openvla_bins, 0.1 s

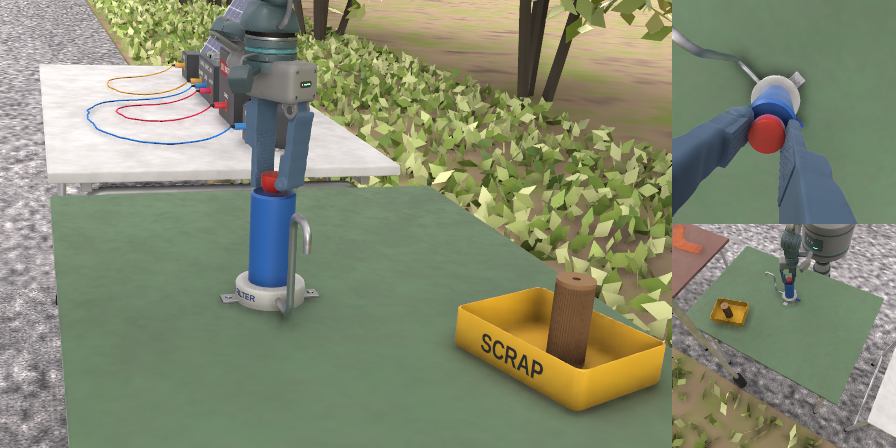R -88 -58 1144, -6 95 29, -75 -24 62, 31. Camera 1250, 6 -95 -30

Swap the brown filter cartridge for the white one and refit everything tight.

130 128 129 125 171 142 59
